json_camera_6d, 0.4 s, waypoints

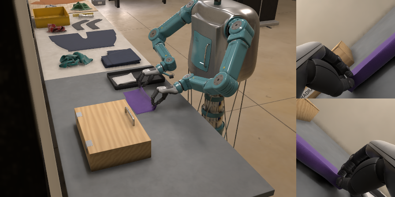R -43 -76 1895, -50 82 26, -80 -33 -50, 0, tips 16 42 123, 21 55 124, 4 53 123. L 37 28 1711, -50 82 27, 81 33 48, 0, tips 15 -44 122, 20 -57 124, 4 -54 123. Base. Camera 1736, 0 -87 -48
{"right": {"position": [-0.043, -0.076, 1.895], "rotation": [0.322, 0.460, -0.827, -0.803, -0.330, -0.496], "gripper": 0.000, "thumb": [0.016, 0.042, 0.123], "index": [0.021, 0.055, 0.124], "middle": [0.004, 0.053, 0.123]}, "left": {"position": [0.037, 0.028, 1.711], "rotation": [-0.308, -0.458, 0.833, 0.810, 0.333, 0.483], "gripper": 0.000, "thumb": [0.015, -0.044, 0.122], "index": [0.020, -0.057, 0.124], "middle": [0.004, -0.054, 0.123]}, "base": [0.000, 0.000, 0.000]}

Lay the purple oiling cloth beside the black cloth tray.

{"right": {"position": [-0.025, -0.069, 1.905], "rotation": [0.321, 0.456, -0.830, -0.780, -0.370, -0.505], "gripper": 0.000, "thumb": [0.017, 0.055, 0.118], "index": [0.020, 0.045, 0.120], "middle": [0.004, 0.052, 0.123]}, "left": {"position": [0.054, 0.034, 1.721], "rotation": [-0.309, -0.462, 0.832, 0.783, 0.372, 0.498], "gripper": 0.000, "thumb": [0.017, -0.055, 0.118], "index": [0.020, -0.048, 0.121], "middle": [0.004, -0.052, 0.123]}, "base": [0.000, 0.000, 0.000]}
